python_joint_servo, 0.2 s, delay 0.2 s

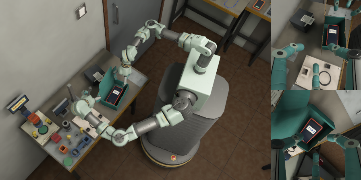R joints 80 19 -87 103 105 -93 -72, 474 22 155, 8 23 -97, -99 -6 -10, 65, tips 0 -43 146, 34 20 146, -34 19 146. L joints 64 45 -54 71 134 -97 81, 591 238 195, 8 -67 -74, -86 -43 29, 67, tips 0 42 147, 36 -21 147, -36 -21 147. Torso joints 400. Base. Camera 134 849 1647, 13 -46 -88, -93 -36 5
right.servo_j([1.390, 0.330, -1.516, 1.803, 1.828, -1.629, -1.252])
right.gripper.move(0.065)
right.move_thumb(0.000, -0.043, 0.146)
right.move_index(0.034, 0.020, 0.146)
right.move_middle(-0.034, 0.019, 0.146)
left.servo_j([1.118, 0.779, -0.937, 1.240, 2.341, -1.691, 1.409])
left.gripper.move(0.067)
left.move_thumb(0.000, 0.042, 0.147)
left.move_index(0.036, -0.021, 0.147)
left.move_middle(-0.036, -0.021, 0.147)
torso.move(0.400)
base.move(0.000, 0.000, 0.000)

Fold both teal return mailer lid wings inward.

right.servo_j([1.267, 0.631, -1.261, 1.821, 1.888, -1.456, -1.826])
right.gripper.move(0.067)
right.move_thumb(0.000, -0.042, 0.146)
right.move_index(0.036, 0.021, 0.146)
right.move_middle(-0.036, 0.021, 0.146)
left.servo_j([1.117, 0.778, -0.937, 1.236, 2.342, -1.693, 1.406])
left.gripper.move(0.068)
